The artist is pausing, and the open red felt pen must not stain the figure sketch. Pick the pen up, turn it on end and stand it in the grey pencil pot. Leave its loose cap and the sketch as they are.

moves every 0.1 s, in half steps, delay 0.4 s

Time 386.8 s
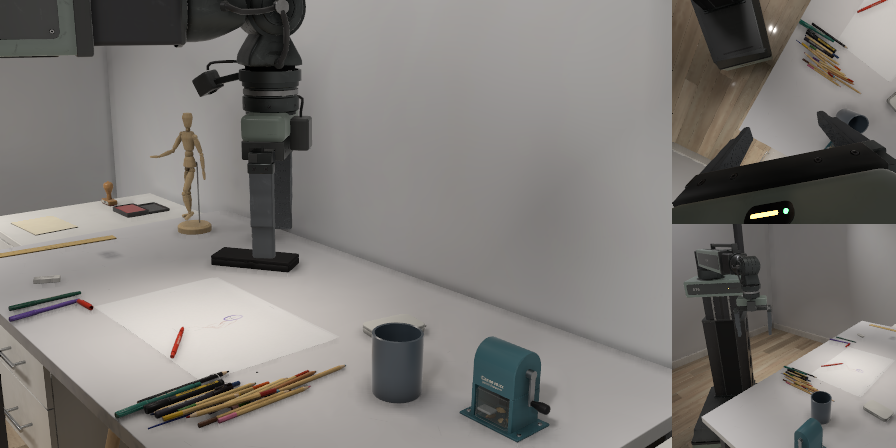C515 R482567471500600499510501600110e459499462

hold
R498500506502498501500
R497500516504492499493
R494500534508484496500
R489498553512476495487
R485498567514470494500
R482496572515468492481
R478494575517466493500
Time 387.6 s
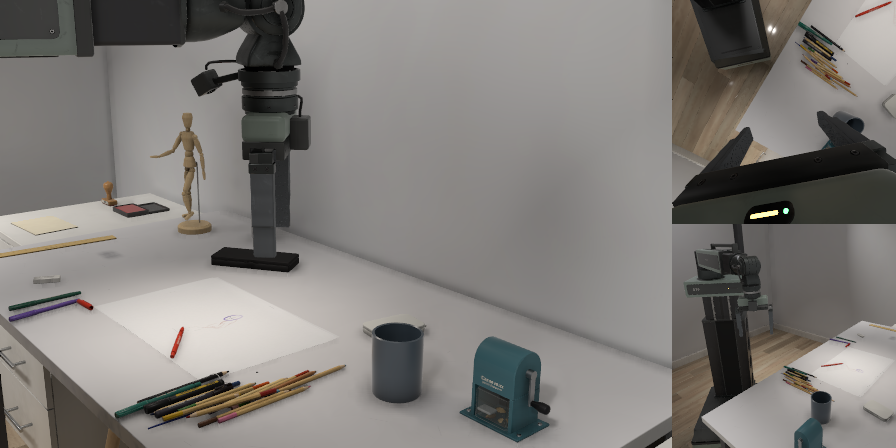C515 R481567474501600503504497600110e458499463

R479492573517466493493
R477492572517468493500
R475490572518468491494
R473488573518468491500
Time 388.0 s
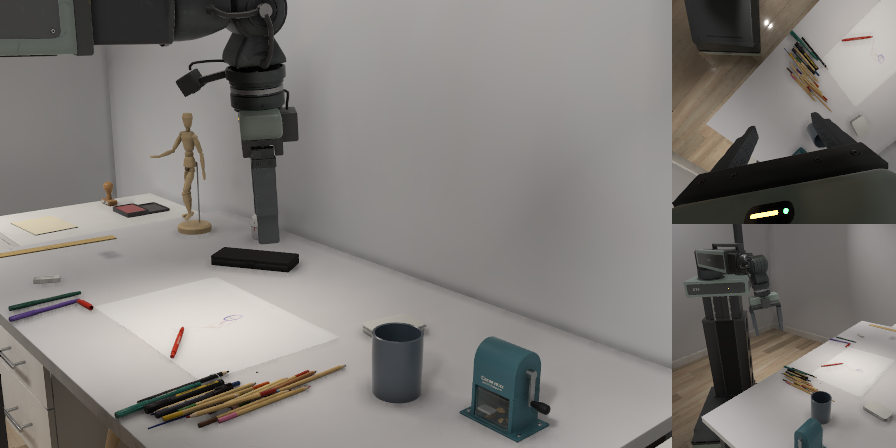C515 R477566492504599516476486596084e453499469

R471486573518468489493
R469484572518468489500
R468484569518468489494
R466482569518470489500
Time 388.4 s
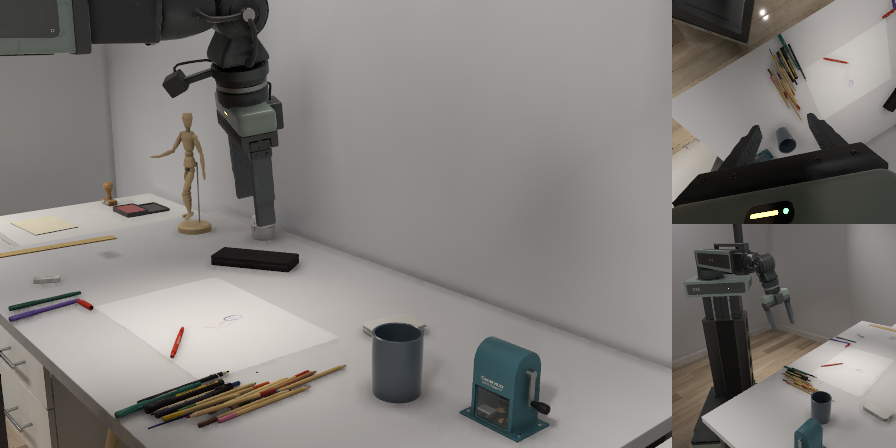C515 R472564506505596527455478587078e447499475

R465480571519470487493
R461478570519470487500
R460478567519470487493
R458476566519470485500
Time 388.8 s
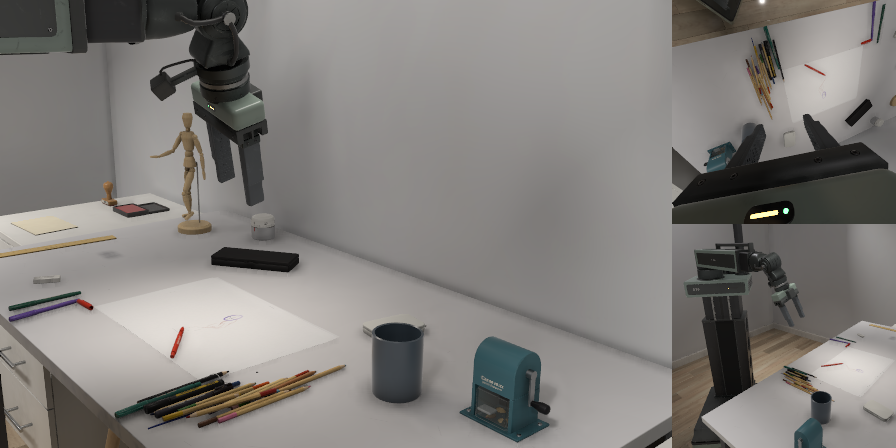C515 R464560523505591542432472568058e441499480

R458474566520472483494
R456472566520472483500
R452470565520472483500
R451468562520472483500
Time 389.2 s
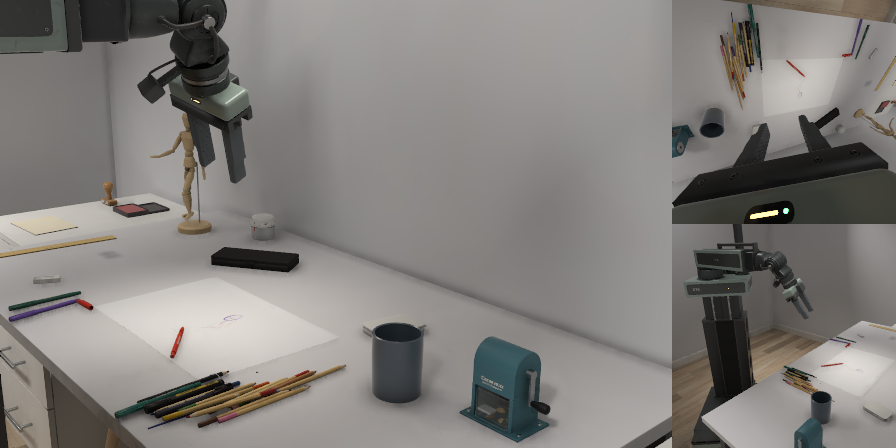C515 R457556536504585553417473549051e434499485

R450466560520474483500
R450466558521474481500
R448464557521474481500
R447462555521476481500
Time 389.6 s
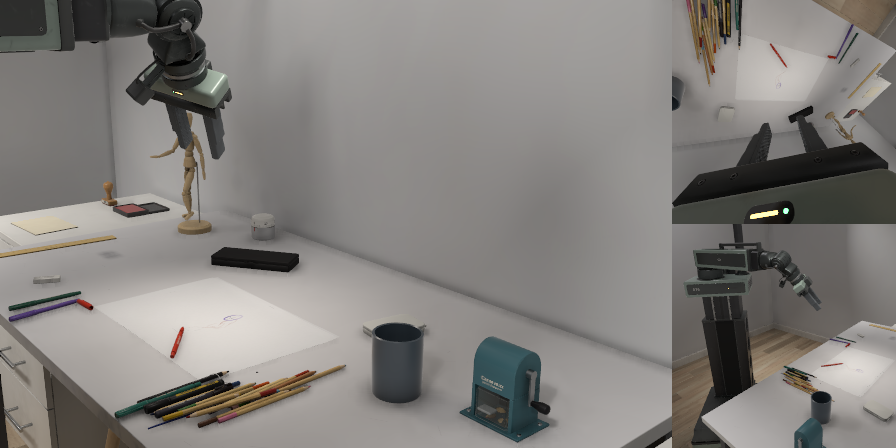C515 R446550551502576565406479526045e427499490

R448462551521478481500
R456468541517484485500
R471478526512490489500
R485486514508494494500
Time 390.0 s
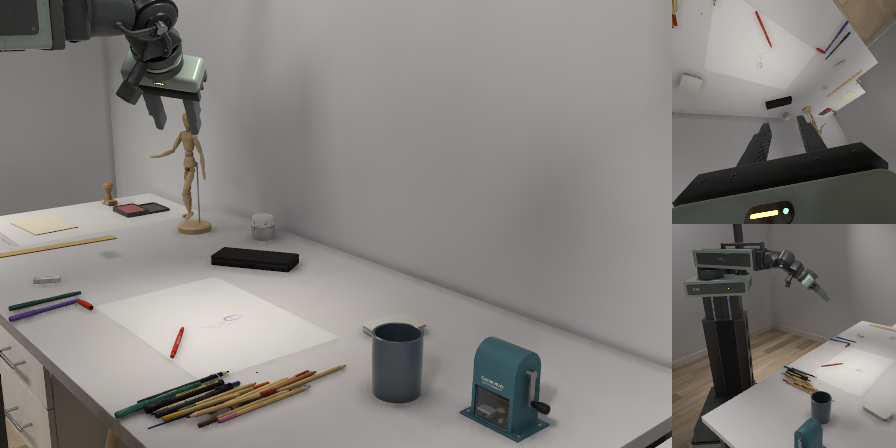C515 R434542565498564577400493503045e419499494

hold
hold
hold
R500502500
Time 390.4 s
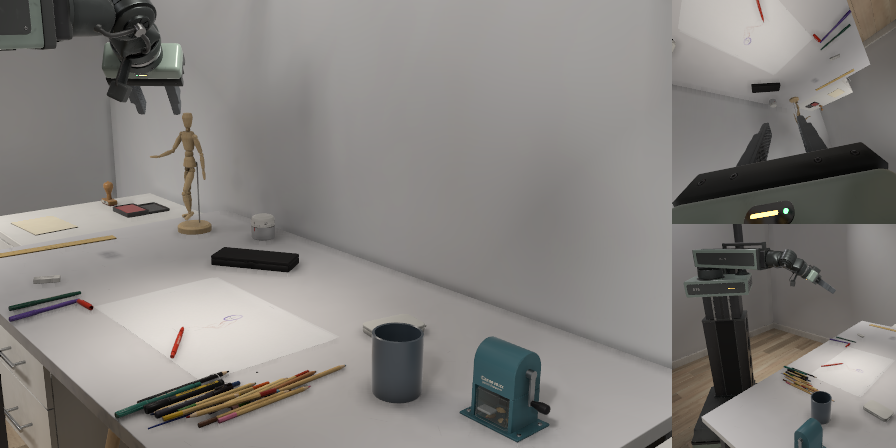C515 R428538570497558582400500496045e414499496

R500506500
R500514500e500512500
R500520500e500520500
R500528500e500526500
R500534500e500532500
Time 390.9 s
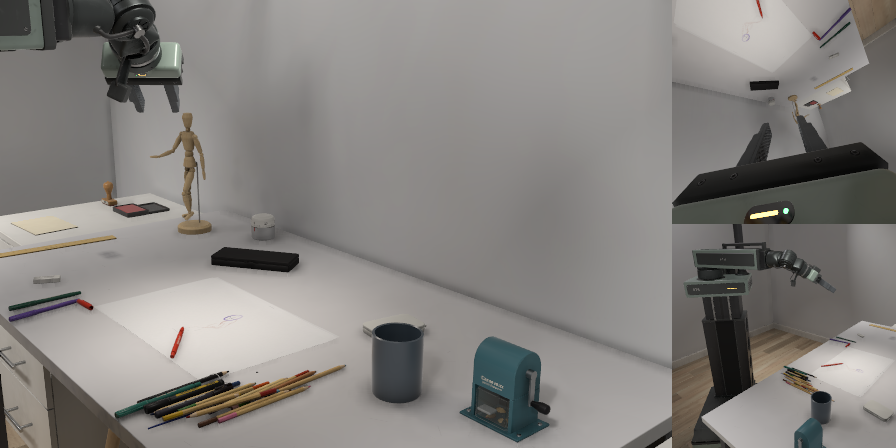C515 R428539570497557582400500496045e414500496

R500540500e500540500
R500546500e501542503
R500552500e501544503
R500556500e501544504
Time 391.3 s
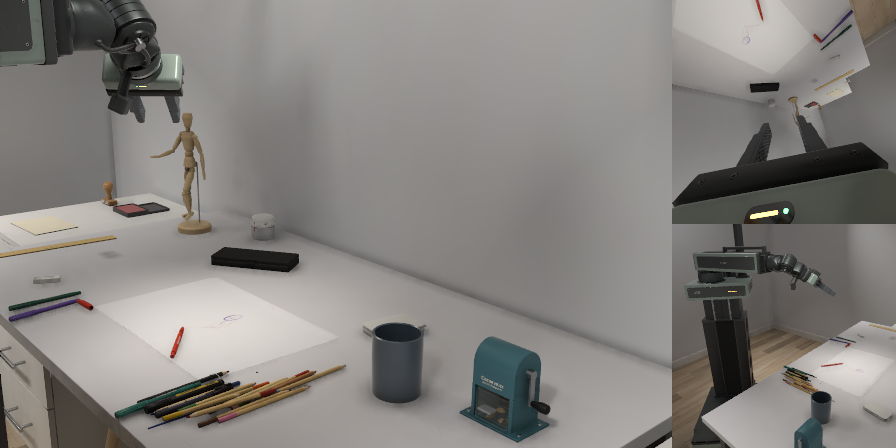C515 R428544570497557582400500496045e414506496

R500556500e501544504
R500554500e501544503
R500550500e500544500
R498550499e500544500
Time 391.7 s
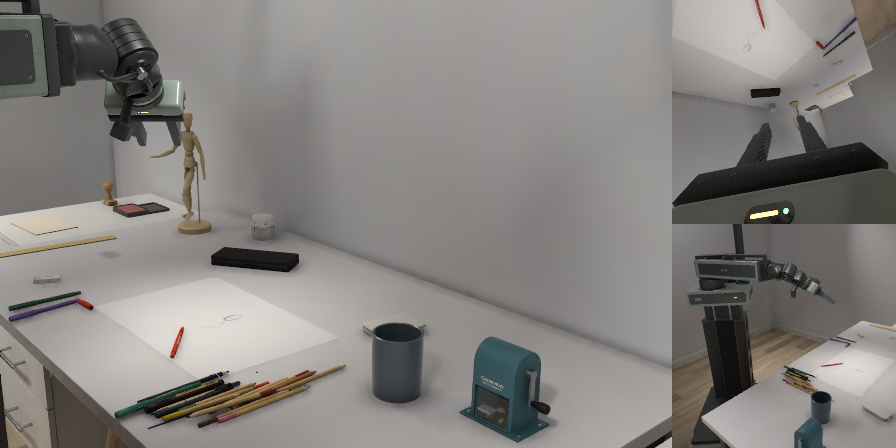C515 R428555570497559581400500496045e414516497

R500550500e500544500
R500548500e502544501
R500548500e502544501
R500550500e502544501
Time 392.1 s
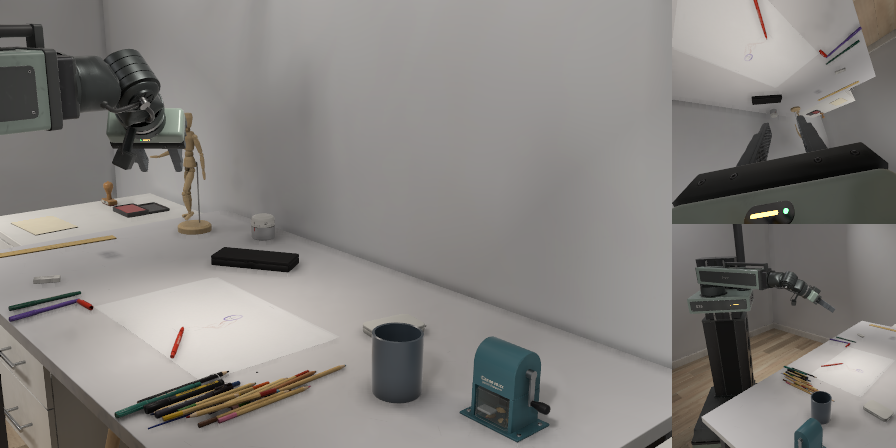C515 R428567570497559581400500496045e414526497

R500550500e502544501
R500550500e502544501
R500550500e502544501
R500552500e501544503
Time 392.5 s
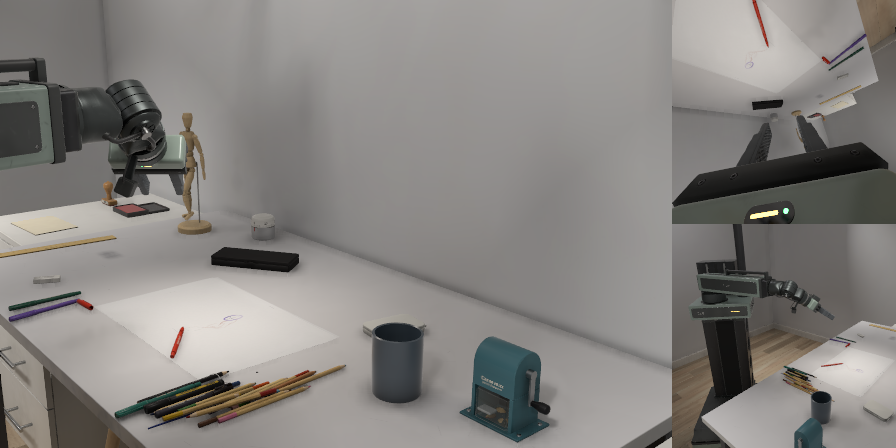C515 R428577570497559581400500496045e414536497

R500548500e500544500
R500548500e500544500
R501550498e502544501
R500550500e502544501
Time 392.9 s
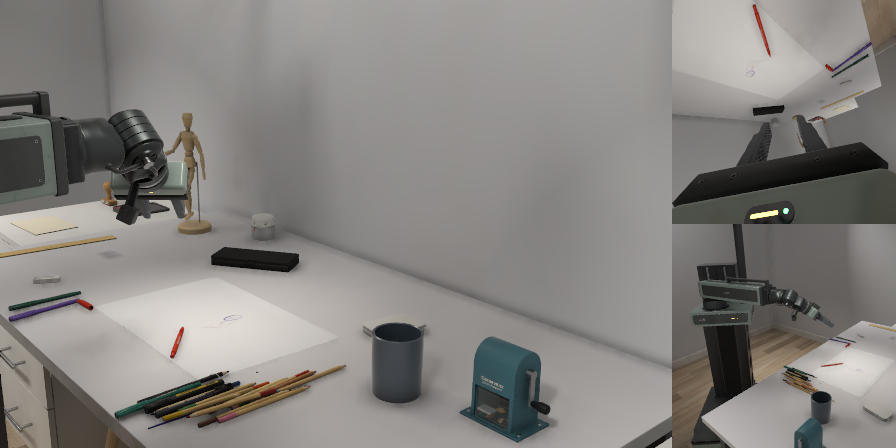C515 R428587570497559581400500496045e414546497

R500550500e501544503
R500550500e501544503
R500550500e500544500
R500548500e502544501
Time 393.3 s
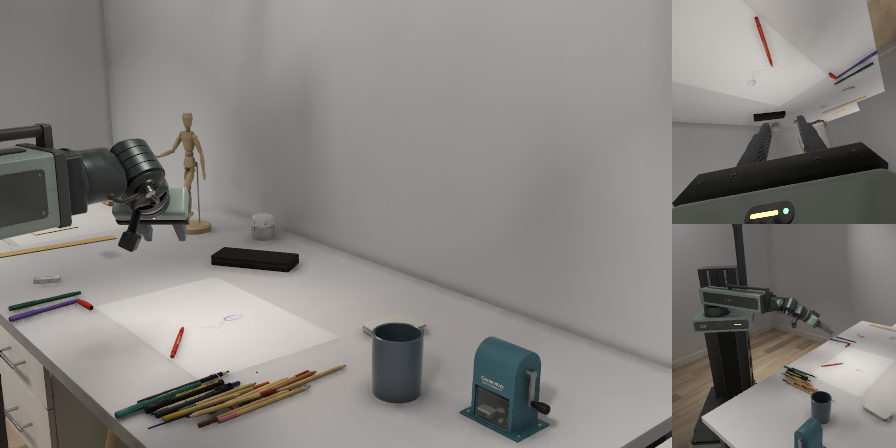C515 R428595570497559581400500496045e414556497

R500550500e501544503
R500550500e500544500
R500550500e502544501
R500548500e500544500
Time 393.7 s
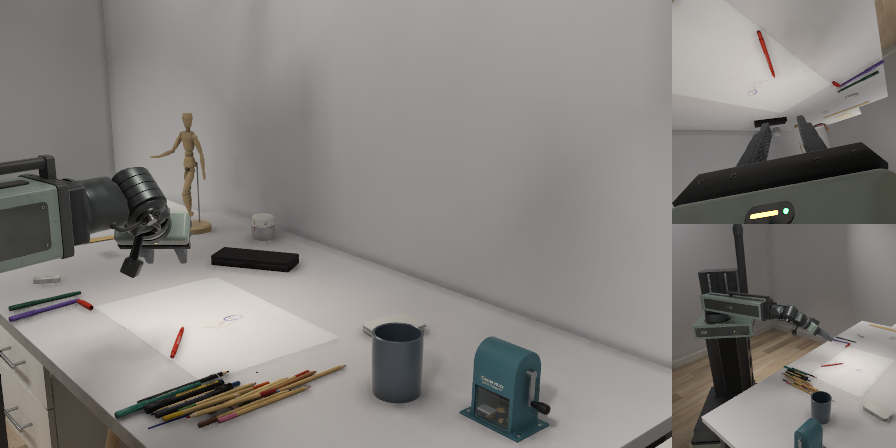C515 R428605570497559581400500496045e414566497

R500550500e500544500
R500552500e501544503
R500548500e500544500
R500548500e500544500
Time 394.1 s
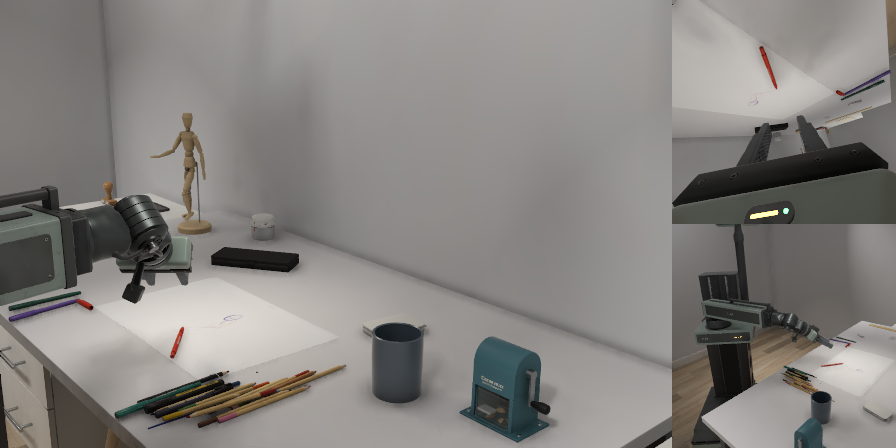C515 R428616570497559581400500496045e414576497

R501548498e500544500
R500546500e501544498
R500538500e501544496
R500530500e501534496
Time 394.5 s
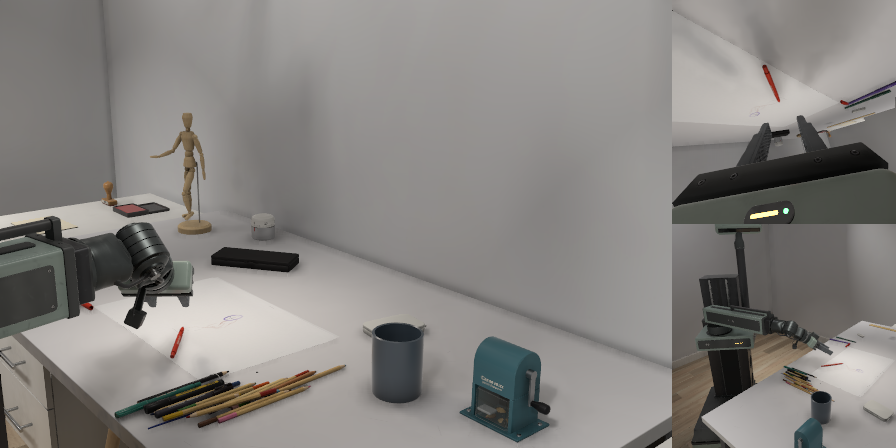C515 R428626570497559581400500496045e414586497

R501522498e501524498
R500514500e500512500
hold
hold
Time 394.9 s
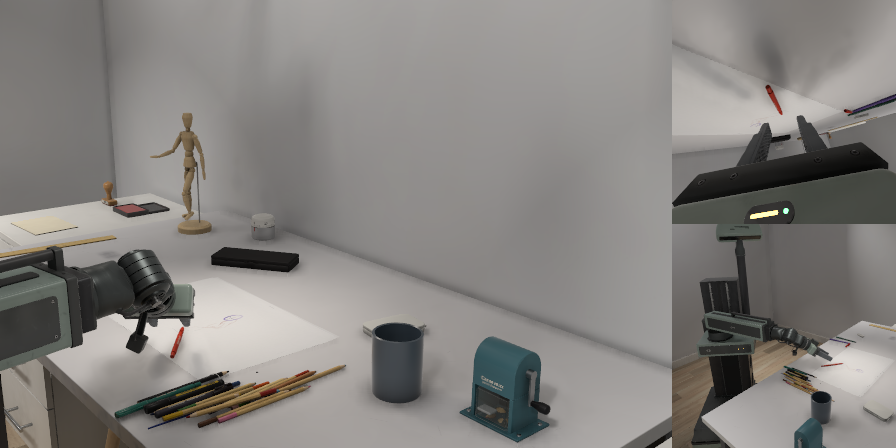C515 R428634570496557582400500496045e414595496

hold
hold
hold
hold
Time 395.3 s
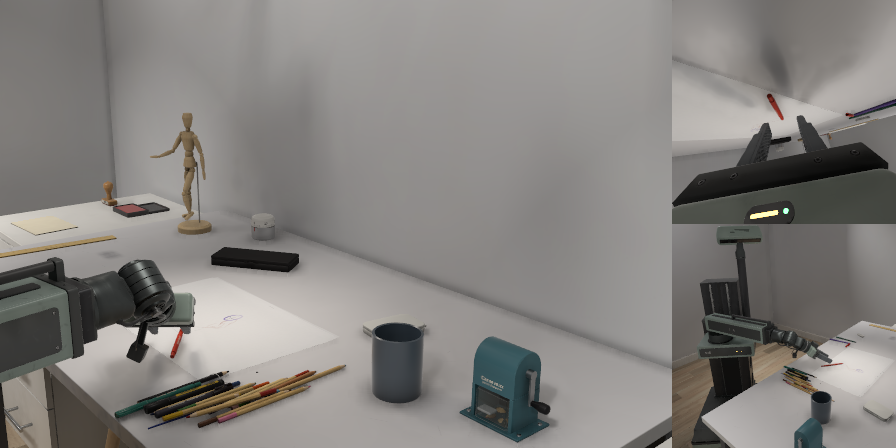C515 R428635570497557582400500496045e414597496

R501506496496500499500
R504512493494500500483
R507516492492500499500
R510520488488500498500
R509524486487500500500
R504522487487500500500
R501516490492500499500
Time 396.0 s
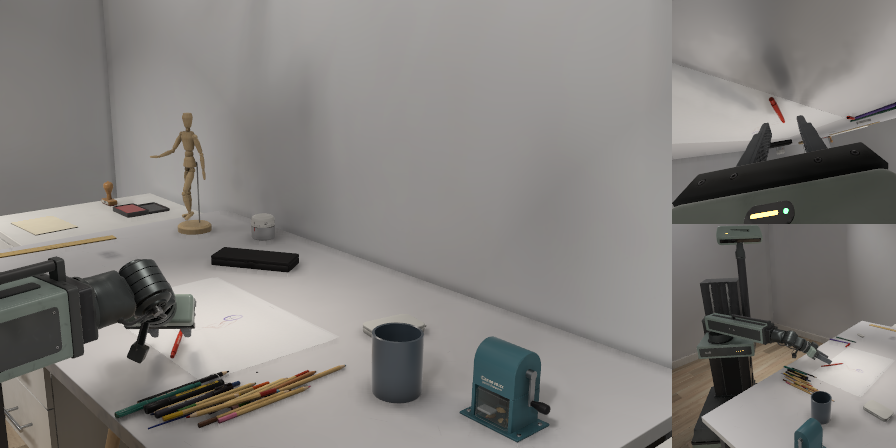C515 R429638568497561579400500496031e415597497

R500510494494500500500
hold
hold
R500500500500500500472
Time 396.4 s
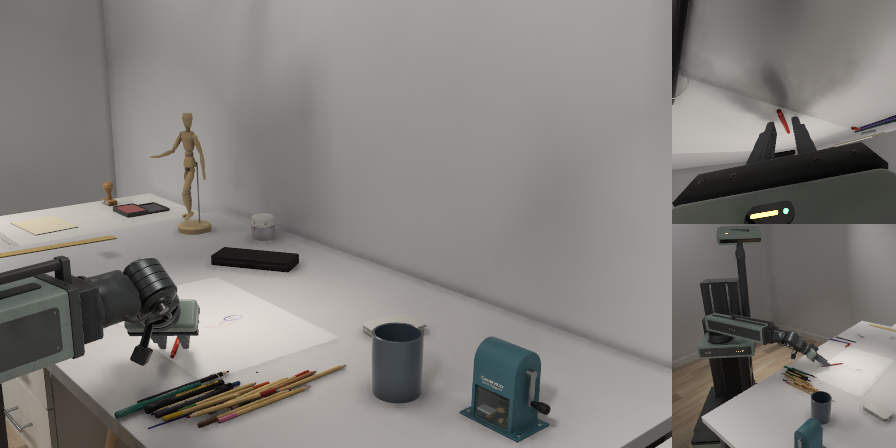C515 R430642566497567574400500496028e416597498

hold
hold
hold
hold
hold
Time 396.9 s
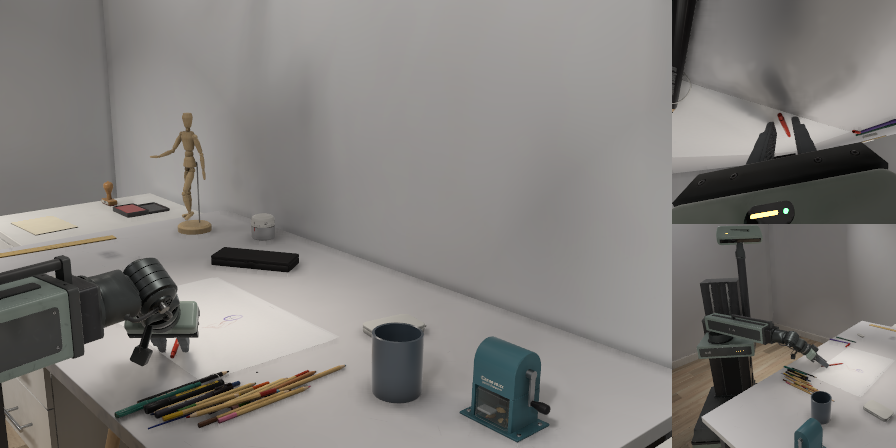C515 R430642566497568573400500496023e416597498

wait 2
R500498500
R500490500e500490500
R500478500e500478500
R500468500e500466500
R500458500e501462498
R500448500e499456496
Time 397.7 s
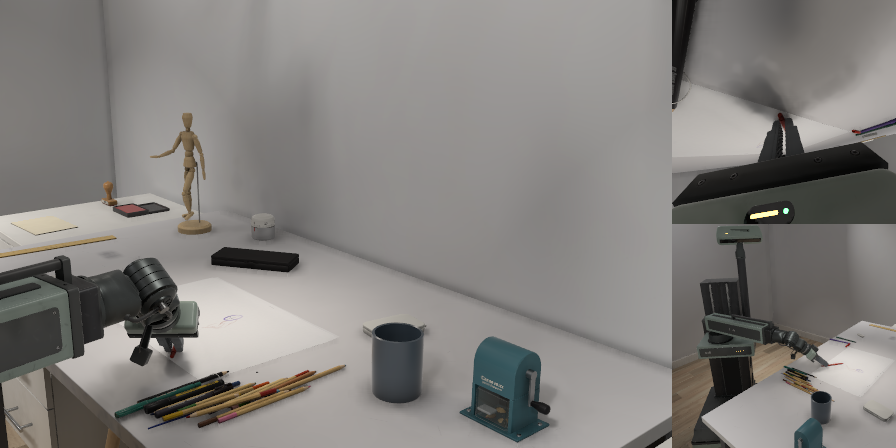C515 R430641566497568573400500496008e416596498

R501444498e500456494
R500446500498500499500e499456496
R500448500e501456498
R500450500e501456498
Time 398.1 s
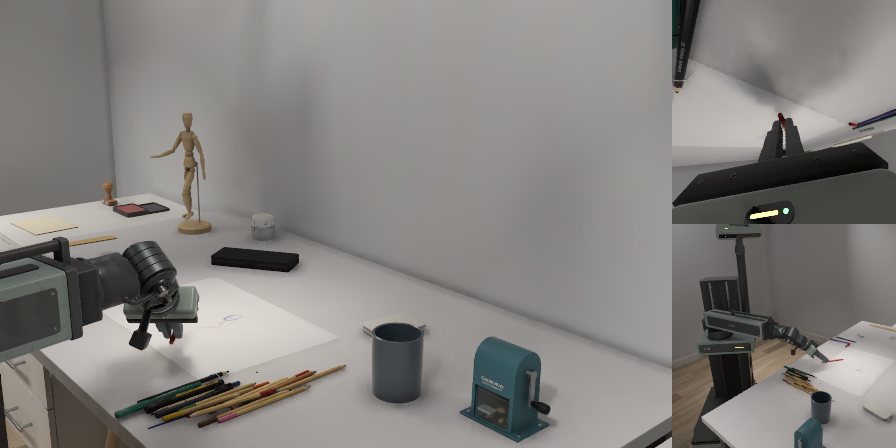C515 R430633566497567574400500496008e416588498

R500452500e500456500
R500448500e501456498
R500448500e501456498
R500450500e500456500
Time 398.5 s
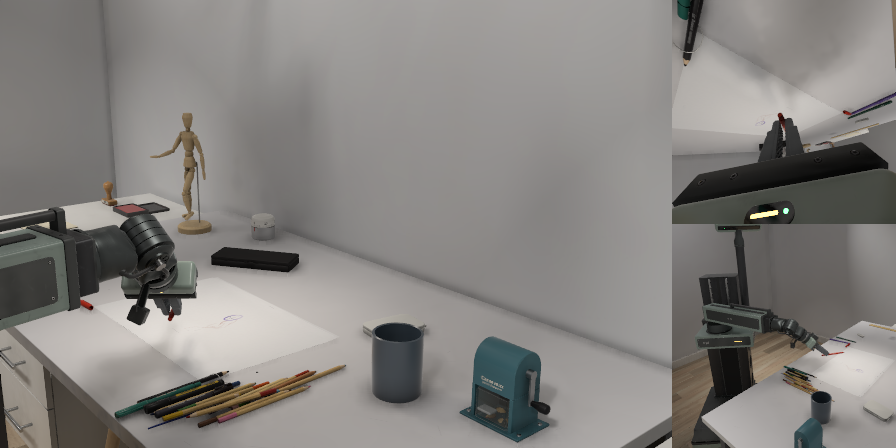C515 R430623566497567574400500496008e416578497

R500450500e500456500
R500448500e501456498
R500448500e501456498
R500452500e500456500
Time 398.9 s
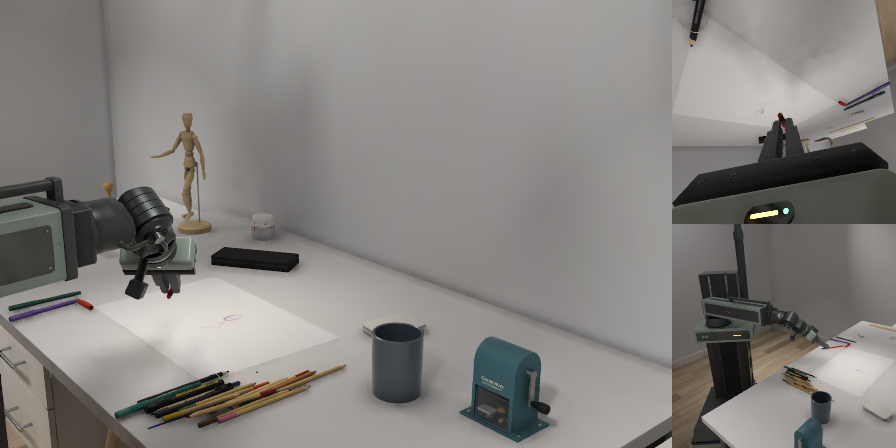C515 R430613566497567574400500496008e416568497

R500452500e500456500
R500450500e500456500
R500452500e500456500
R500460500e501456504
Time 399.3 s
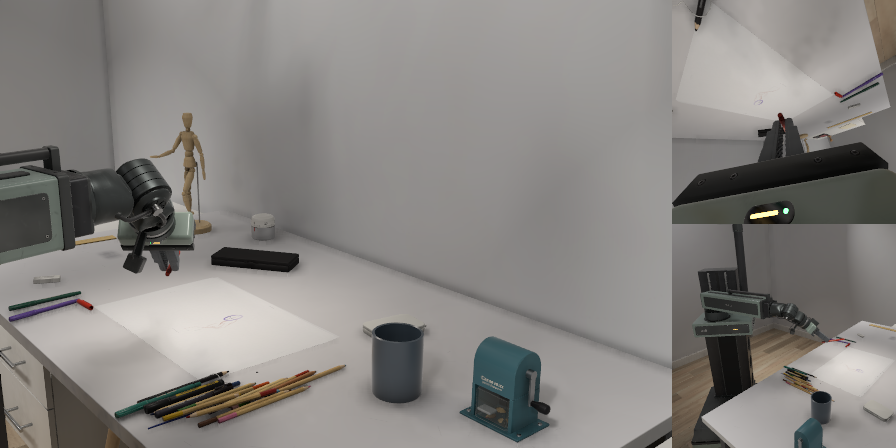C515 R430601566497567574400500496008e416558497

R500472500e501468504
R500486500e499484502
hold
hold
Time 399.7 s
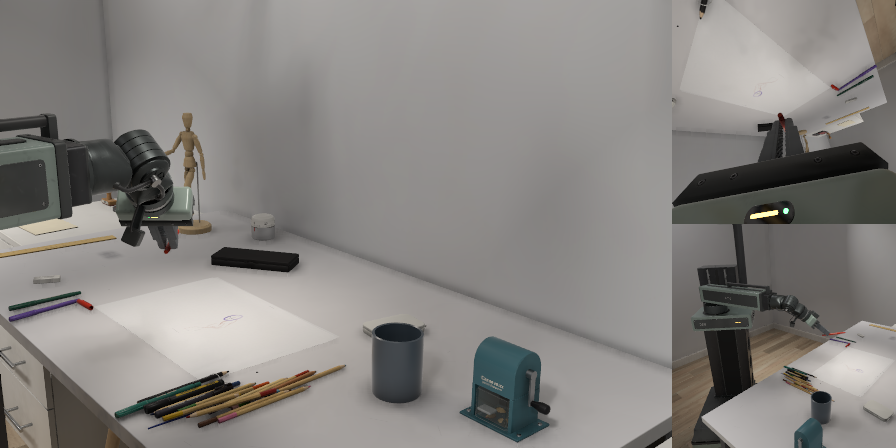C515 R430592566497568573400500496008e416548498

R507500498500498494500
R516500495502496488500
R528500490500492481500
R540500485500490473500
R547498483500490466500
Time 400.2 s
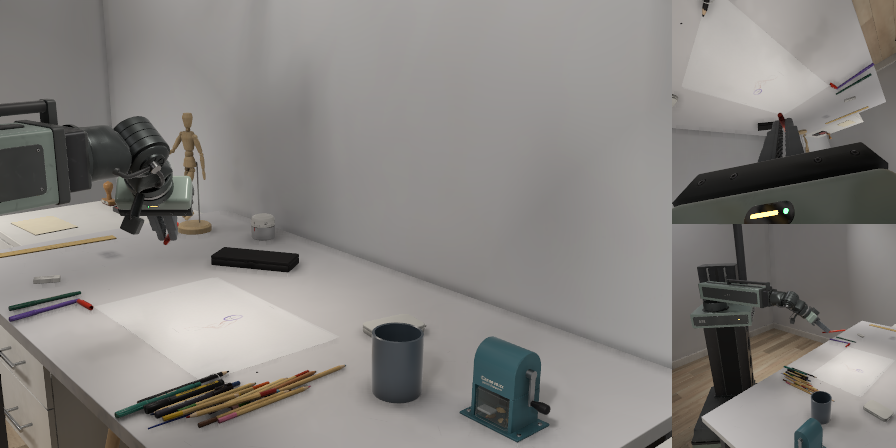C515 R431592566498568573400502495008e416546498

R550498482499488464500
R550500482496488465500
R550500482494490465500
R548500482494488465500
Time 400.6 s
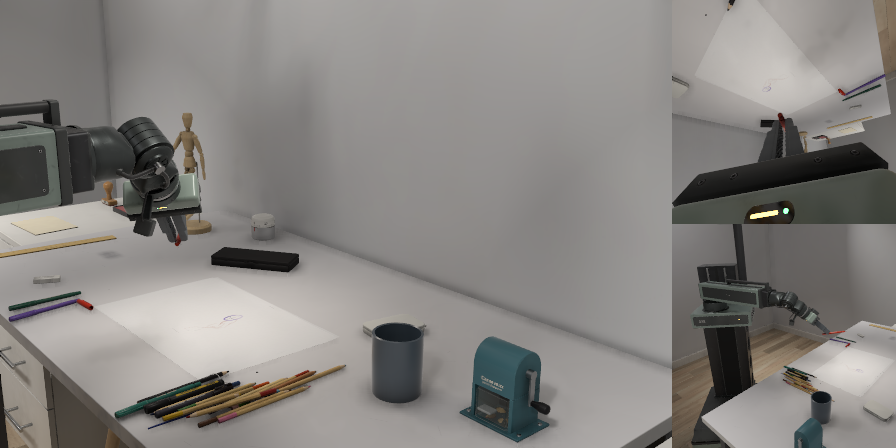C515 R439591563505568573403520488008e418546495

R548498482492488466500
R550500482492490466500
R550498482490490465500
R548498482489488467500
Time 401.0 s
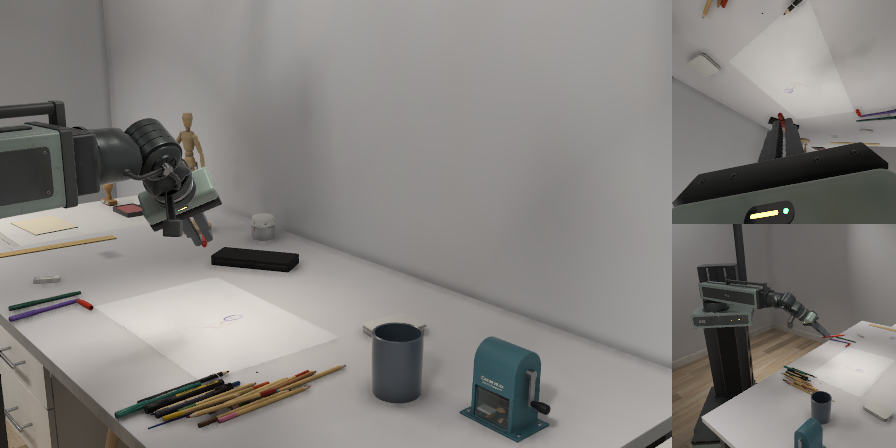C515 R449591559516568572413544478008e421546493

R548500482487488467500
R550500482487490469500
R550498480485490468500
R548500480485488468500
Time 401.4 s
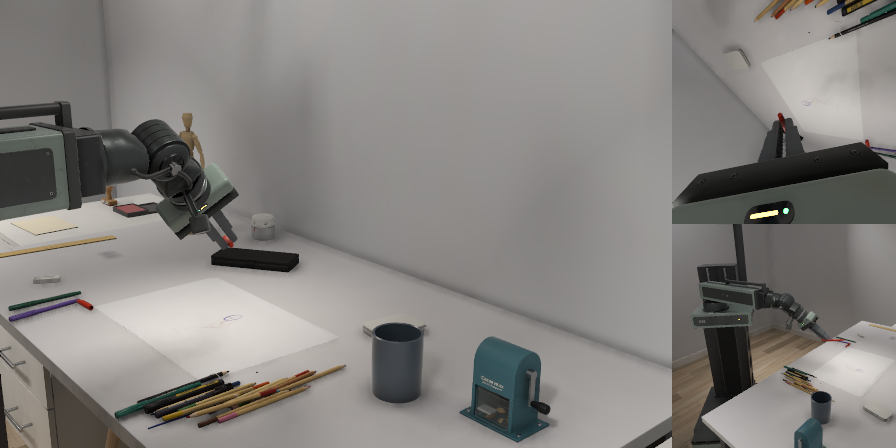C515 R460591555527567569429562467008e424546491

R548500482482488469500
R548498482480490471500
R548498480480490471500
R548498480480488471500
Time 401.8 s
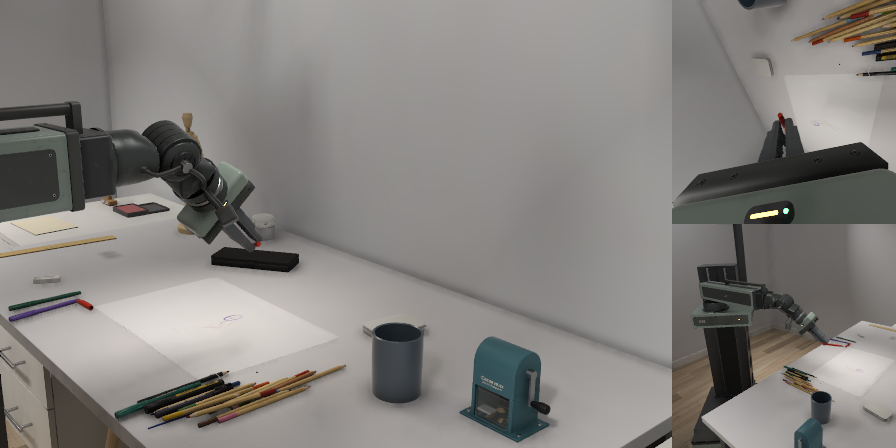C515 R471591551537567564449573453008e428546491

R550500480479488472500
R548498480477490474500
R546498479477490474500
R546498481474490475500
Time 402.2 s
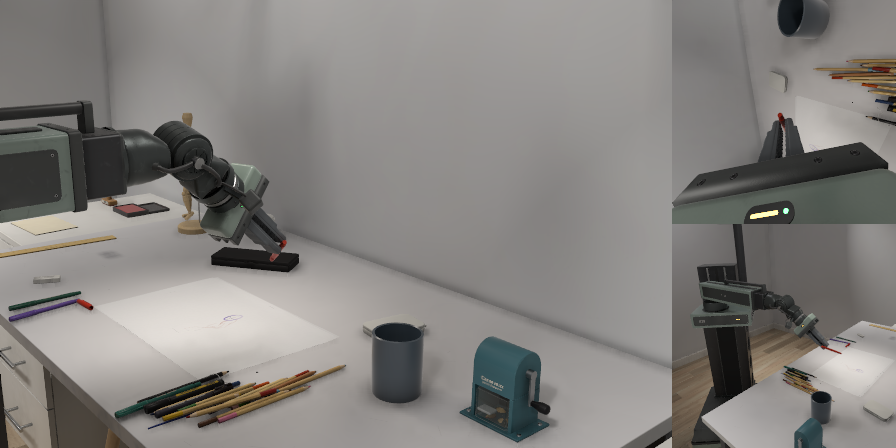C515 R480591547545567559468574441008e432546491

R548498482474488475500
R548498480474488477500
R548498480473490479500
R546498479471490478500
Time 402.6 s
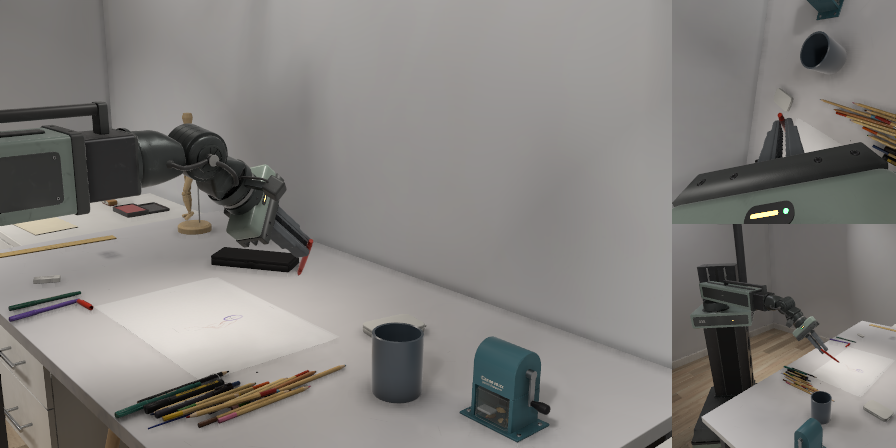C515 R491591542554567552488567426008e436546492

R546498479471490480500
R546498479470490482500
R546500481470488482500
R546498481469488484500
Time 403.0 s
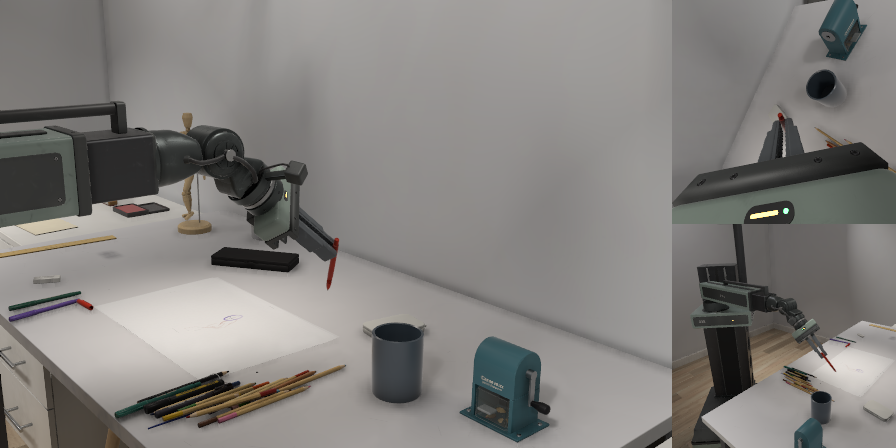C515 R501591538561566543506551414008e442546494

R546498479469490484500
R545498478469490486500
R542498480470490488500
R532500485477492493500
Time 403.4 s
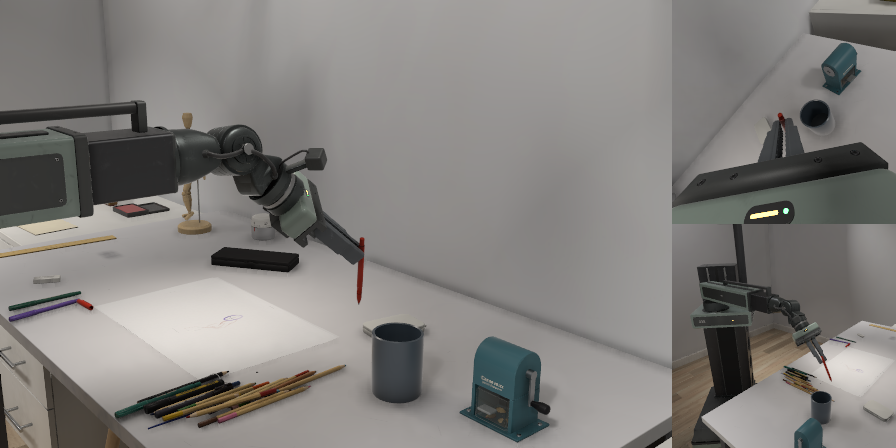C515 R513591533567566533521525406008e448546496

R519500491485496495500
hold
R502498501
R500498500
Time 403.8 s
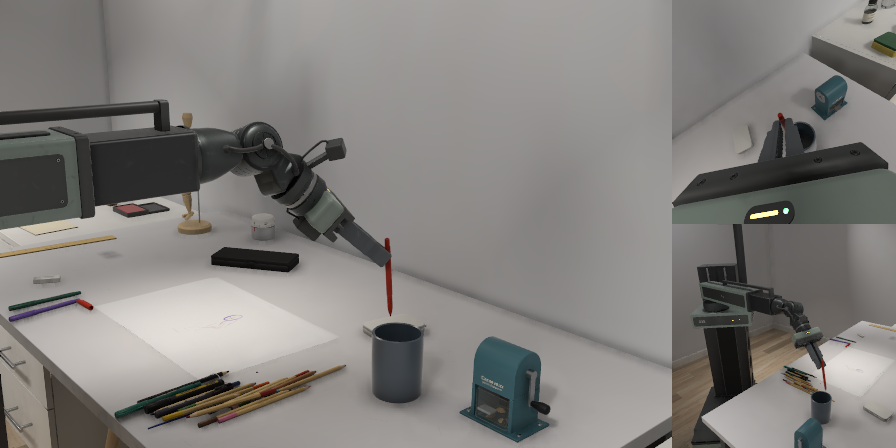C515 R521591529571566524528505404008e454546498

hold
hold
hold
R500504500
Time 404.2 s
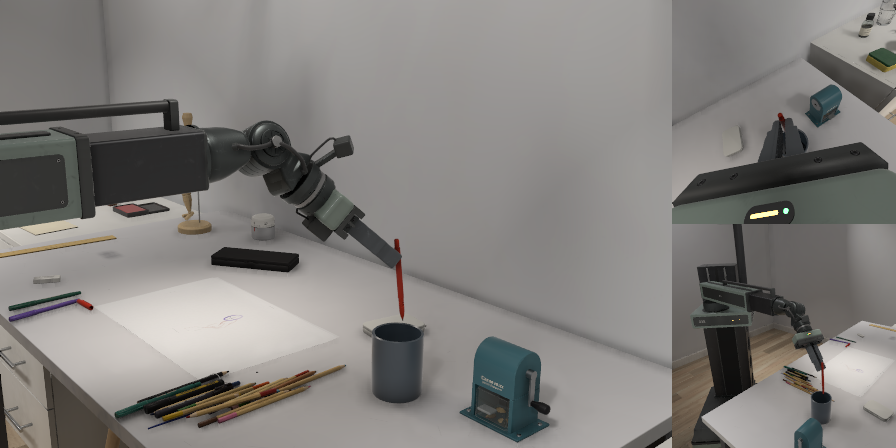C515 R522590529572566522529500404008e455546499

R500514500e500514500
R500528500e500528500
R500544500e502538501
R500556500e506544502
R500556500e506544502
R500552500e504544501
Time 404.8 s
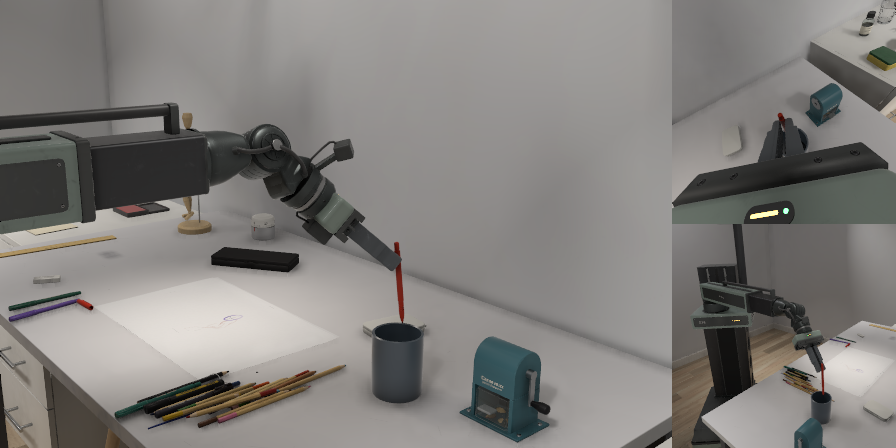C515 R522595529572566522529500404008e455549499

R500550500e500544500
R500550500e500544500
R500548500e500544500
R498546499e498544499
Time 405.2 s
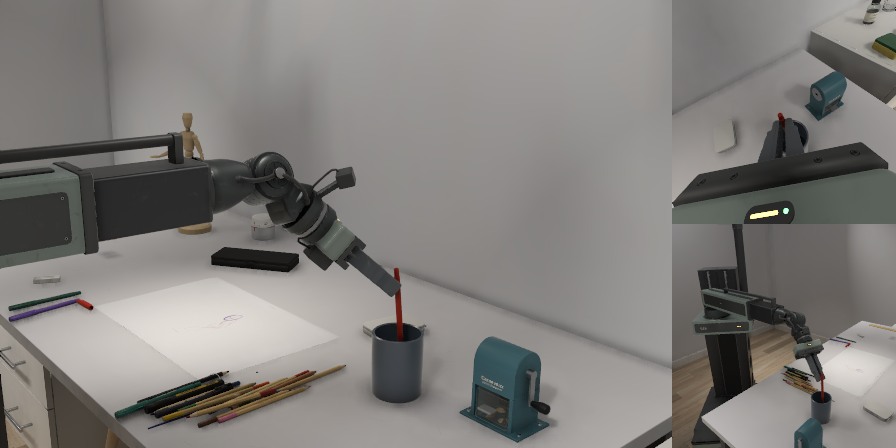C515 R522606529571568522529500404008e455559499

R498536499e495544496
R500520500e496526499
hold
hold
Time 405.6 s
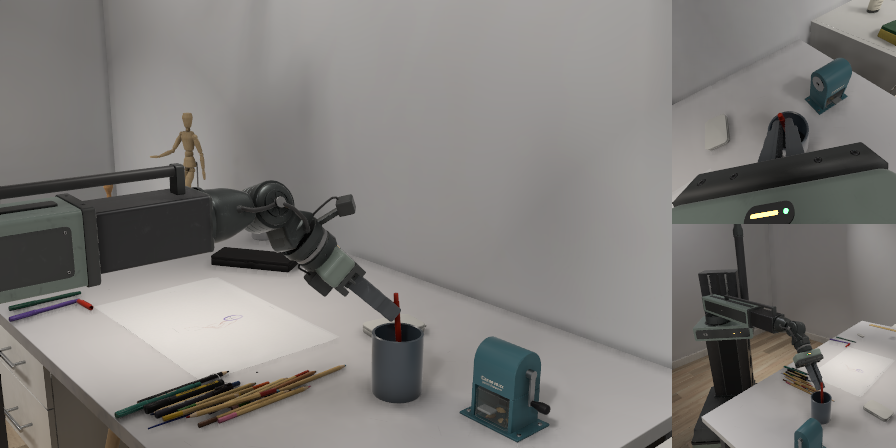C515 R522614529571567522529500404008e455569499

hold
hold
R500500500
R501504498499498502500
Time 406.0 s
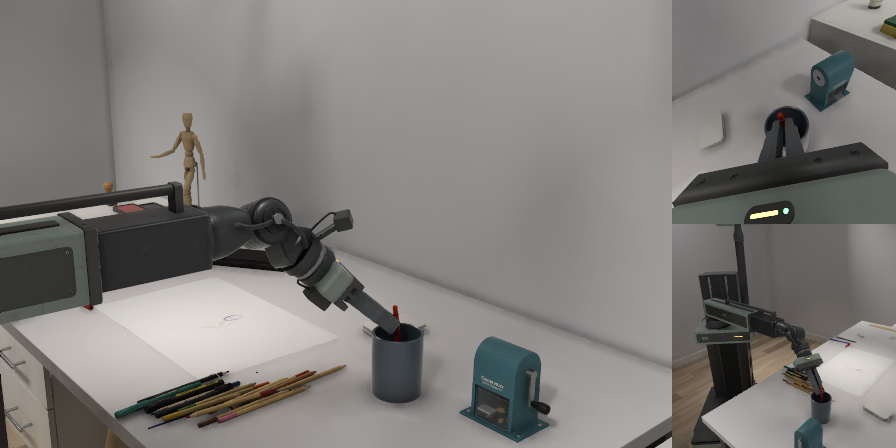C515 R522617529572566522529500404008e455572499

R503506497499498504500
R503508497499500504500
R503508497499500504500
R503508499499500504500
R500500500500500500500
hold
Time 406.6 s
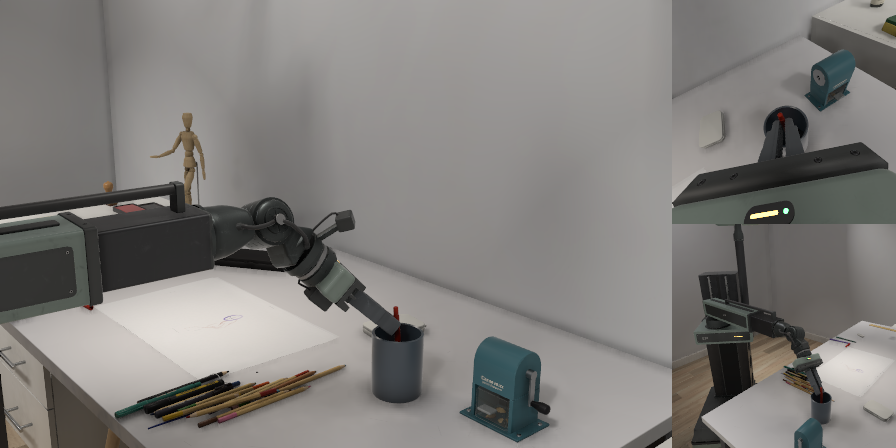C515 R523618528570568522530500405008e456572499

hold
hold
hold
hold
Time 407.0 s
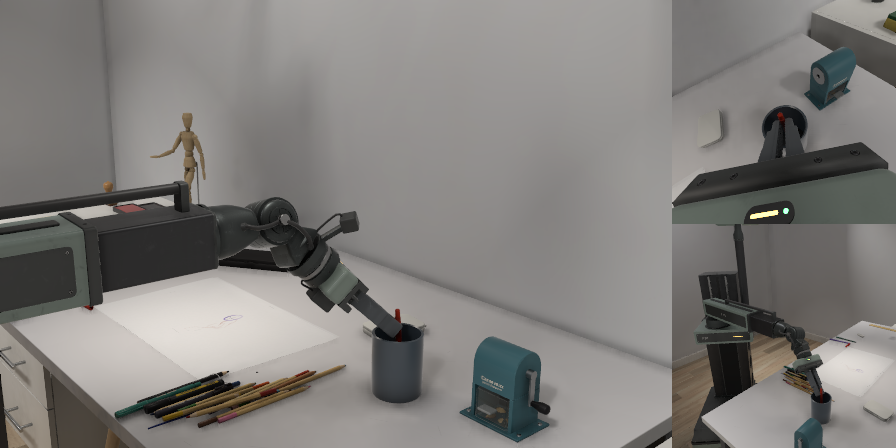C515 R523618528570568522530500405008e456572499

R500500500500500500514
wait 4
R496496499501500498500
R490490497502500494500
R481480494504500489500
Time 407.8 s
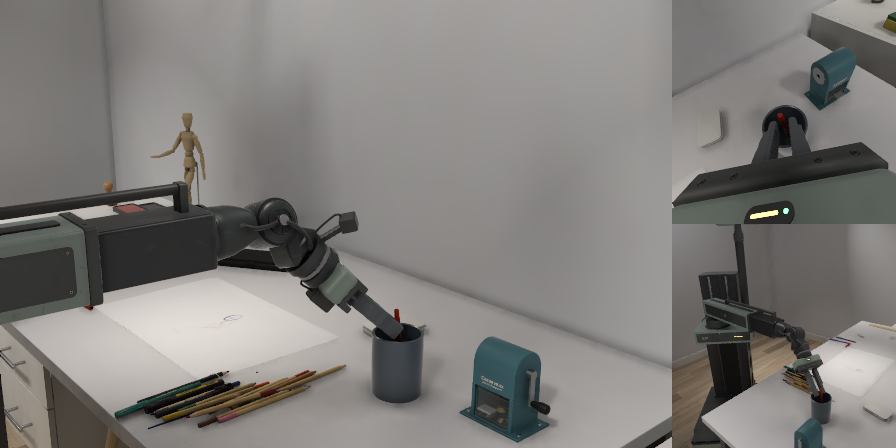C515 R523618528570568522530500405022e456572499

R469468490505500483523
R456462486506500481500
R447460483506500481500
R443466480505500483500
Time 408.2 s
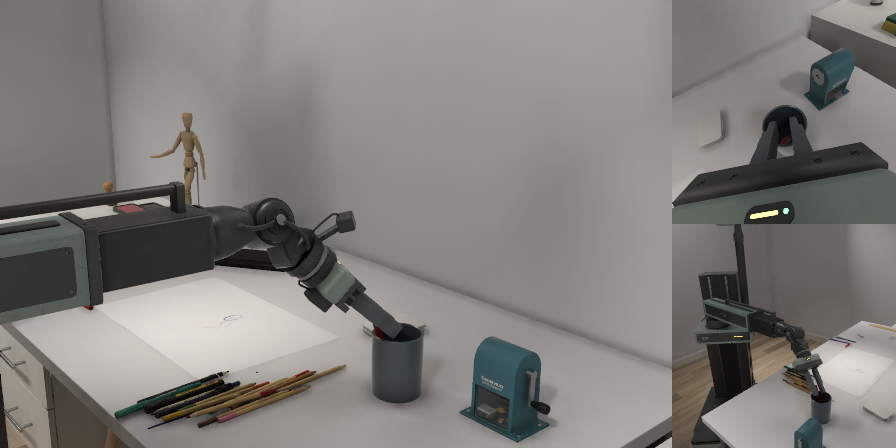C515 R522617528571566523530500405022e452572497

R443472482504500487500
R452482485502500492500
R468492490501500496500
R485498495
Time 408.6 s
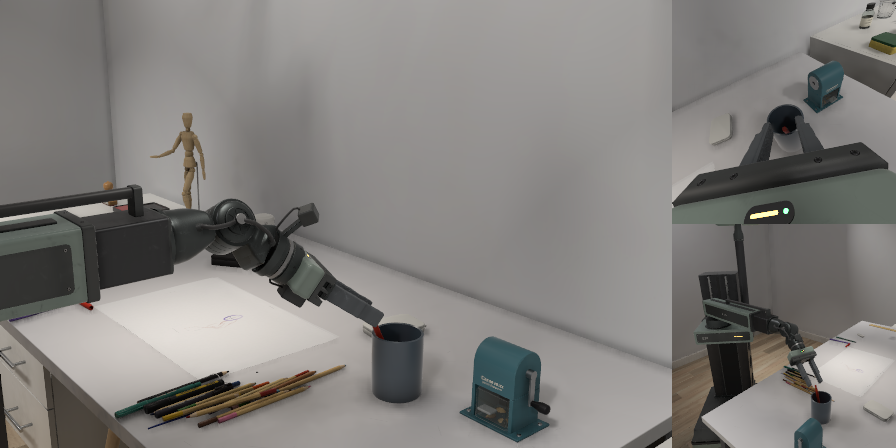C515 R510608524581553526530500405045e437572491

R494500498
hold
hold
hold
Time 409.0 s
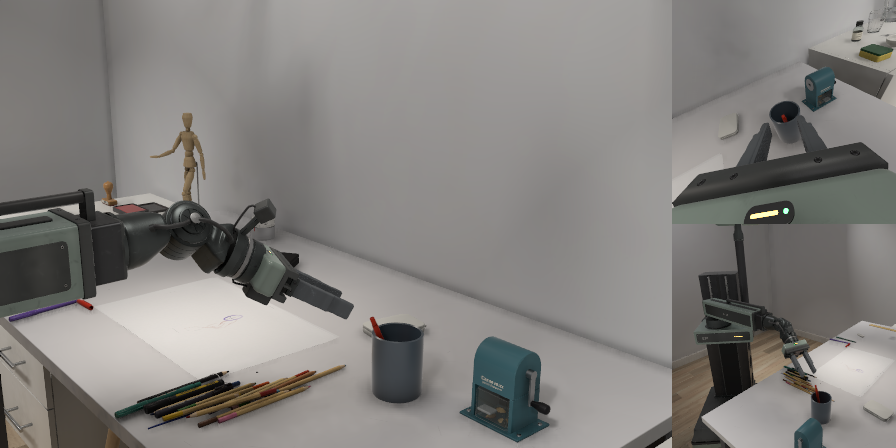C515 R502606522583550526530500405045e428572488

hold
hold
hold
hold
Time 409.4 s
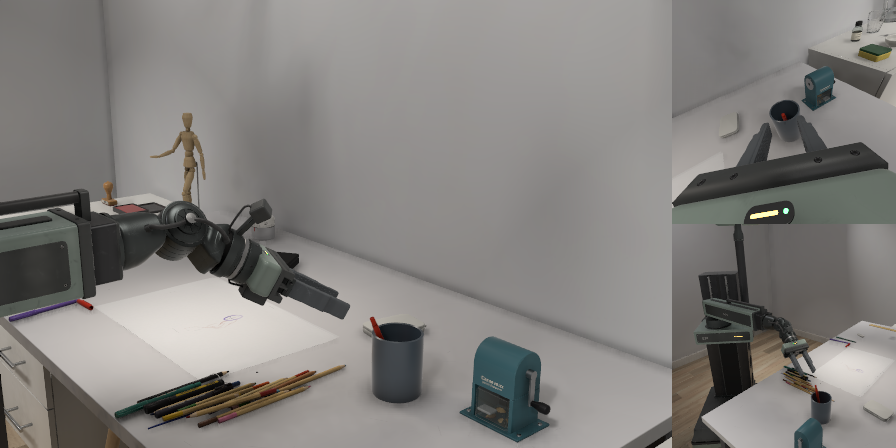C515 R502606521583550526530500405045e428572488

hold
hold
hold
hold
